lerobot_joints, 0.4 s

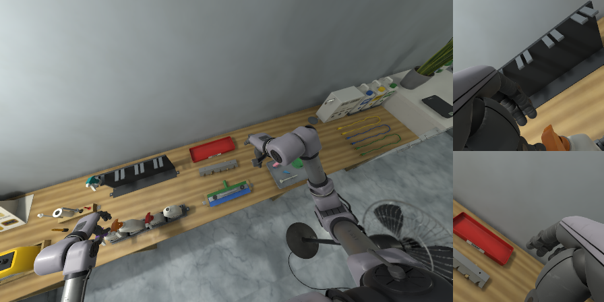R joints 14 28 126 -154 100 -164, 461 -235 475, 0 0 -100, 100 0 0, 96, tips 15 -12 123, 26 105 124, 5 106 125, -16 106 122, -40 102 103. L joints -10 39 104 31 -55 13, 445 460 294, -1 -1 -100, -100 -3 1, 31, tips 15 -24 124, 23 -70 125, 5 -70 125, -11 -40 66, -27 -38 59. Torso joints 725. Base. Camera 221 -23 1040, 45 -17 -88, -35 -94 0
{"right_j1.pos": 14.4, "right_j2.pos": 27.8, "right_j3.pos": 125.8, "right_j4.pos": -154.0, "right_j5.pos": 99.6, "right_j6.pos": -163.9, "right_grip.pos": 100, "right_thumb_x.pos": 15.0, "right_thumb_y.pos": -12.0, "right_thumb_z.pos": 123.1, "right_index_x.pos": 25.9, "right_index_y.pos": 105.4, "right_index_z.pos": 124.4, "right_middle_x.pos": 5.0, "right_middle_y.pos": 106.3, "right_middle_z.pos": 125.3, "right_ring_x.pos": -16.1, "right_ring_y.pos": 106.2, "right_ring_z.pos": 121.7, "right_little_x.pos": -39.7, "right_little_y.pos": 102.0, "right_little_z.pos": 103.2, "left_j1.pos": -10.0, "left_j2.pos": 39.1, "left_j3.pos": 104.1, "left_j4.pos": 30.9, "left_j5.pos": -55.2, "left_j6.pos": 13.3, "left_grip.pos": 32, "left_thumb_x.pos": 15.0, "left_thumb_y.pos": -23.9, "left_thumb_z.pos": 124.2, "left_index_x.pos": 22.6, "left_index_y.pos": -70.1, "left_index_z.pos": 125.0, "left_middle_x.pos": 5.0, "left_middle_y.pos": -69.7, "left_middle_z.pos": 125.0, "left_ring_x.pos": -11.3, "left_ring_y.pos": -40.4, "left_ring_z.pos": 65.6, "left_little_x.pos": -27.1, "left_little_y.pos": -37.9, "left_little_z.pos": 59.2, "t1.pos": 725.0, "forward.pos": 0.0, "left.pos": 0.0, "turn_left.pos": 0.0}

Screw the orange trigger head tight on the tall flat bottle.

{"right_j1.pos": 14.4, "right_j2.pos": 27.8, "right_j3.pos": 125.8, "right_j4.pos": -154.1, "right_j5.pos": 99.6, "right_j6.pos": -163.9, "right_grip.pos": 100, "right_thumb_x.pos": 15.0, "right_thumb_y.pos": -12.0, "right_thumb_z.pos": 123.1, "right_index_x.pos": 25.9, "right_index_y.pos": 105.4, "right_index_z.pos": 124.4, "right_middle_x.pos": 5.0, "right_middle_y.pos": 106.3, "right_middle_z.pos": 125.3, "right_ring_x.pos": -16.1, "right_ring_y.pos": 106.2, "right_ring_z.pos": 121.8, "right_little_x.pos": -39.7, "right_little_y.pos": 102.0, "right_little_z.pos": 103.2, "left_j1.pos": -2.6, "left_j2.pos": 20.2, "left_j3.pos": 101.0, "left_j4.pos": -10.5, "left_j5.pos": -77.1, "left_j6.pos": 58.2, "left_grip.pos": 32, "left_thumb_x.pos": 14.9, "left_thumb_y.pos": -23.1, "left_thumb_z.pos": 124.2, "left_index_x.pos": 22.5, "left_index_y.pos": -70.5, "left_index_z.pos": 124.8, "left_middle_x.pos": 5.0, "left_middle_y.pos": -70.1, "left_middle_z.pos": 124.9, "left_ring_x.pos": -11.6, "left_ring_y.pos": -40.6, "left_ring_z.pos": 64.9, "left_little_x.pos": -27.4, "left_little_y.pos": -37.9, "left_little_z.pos": 58.7, "t1.pos": 725.0, "forward.pos": 0.1, "left.pos": -0.1, "turn_left.pos": 0.0}
